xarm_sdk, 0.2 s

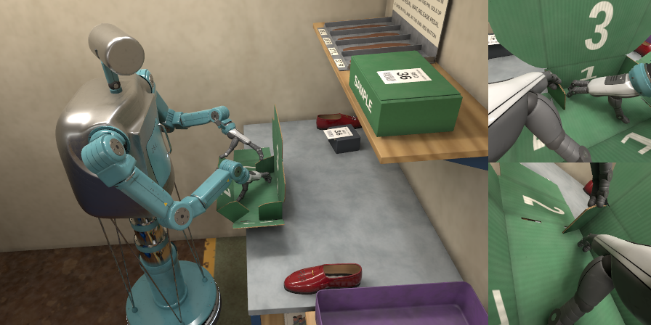R 449 63 847, 2 2 -100, 75 66 3, 96, tips 15 -37 105, 21 130 107, 4 130 108. L 408 155 943, -12 -65 -75, -99 2 15, 96, tips 15 36 106, 21 -131 106, 4 -130 108. Base. Camera 485 -1147 1901, -4 80 -60, 100 -1 -8
right.set_servo_cartesian([449.4, 63.0, 846.6, 178.4, 0.0, 131.6])
right.set_gripper_position(850)
right.move_thumb(14.8, -37.0, 104.9)
right.move_index(21.3, 129.8, 106.8)
right.move_middle(4.0, 130.5, 107.9)
left.set_servo_cartesian([407.7, 155.4, 943.5, 168.9, -40.5, -84.0])
left.set_gripper_position(850)
left.move_thumb(15.3, 36.2, 106.1)
left.move_index(21.2, -130.6, 106.1)
left.move_middle(4.0, -129.6, 108.5)
base.move(0.0, 0.0, 0.0)

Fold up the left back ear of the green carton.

right.set_servo_cartesian([448.4, 60.2, 833.8, 179.3, -0.2, 131.2])
right.move_thumb(17.0, -29.1, 111.0)
right.move_index(21.1, 129.3, 107.6)
right.move_middle(3.5, 126.6, 111.0)
left.set_servo_cartesian([400.2, 154.5, 934.4, 169.6, -40.2, -84.6])
left.move_thumb(14.6, 36.0, 106.6)
left.move_index(19.4, -126.5, 109.0)
left.move_middle(4.5, -129.1, 108.8)
base.move(0.1, -0.1, 0.0)
